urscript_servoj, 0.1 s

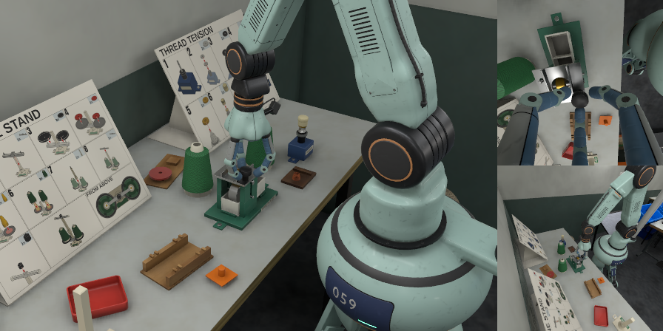R joints 86 16 135 17 29 -165, 5 -341 131, 0 0 -100, 44 90 0, 32, tips 0 -24 147, 21 12 147, -21 12 147. Torso joints 277. Base. Camera 806 410 808, -63 -58 -52, -69 72 3
servoj([1.5085, 0.2856, 2.3555, 0.2926, 0.5072, -2.8844])
rq_move(197)
set_thumb([0.000, -0.024, 0.147])
set_index([0.021, 0.012, 0.147])
set_middle([-0.021, 0.012, 0.147])
set_torso([0.277])
set_base([0.000, 0.000, 0.0000])

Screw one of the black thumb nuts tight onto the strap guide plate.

servoj([1.5082, 0.2869, 2.3555, 0.2932, 0.5063, -2.8849])
rq_move(199)
set_thumb([0.000, -0.022, 0.147])
set_index([0.019, 0.011, 0.147])
set_middle([-0.019, 0.010, 0.147])
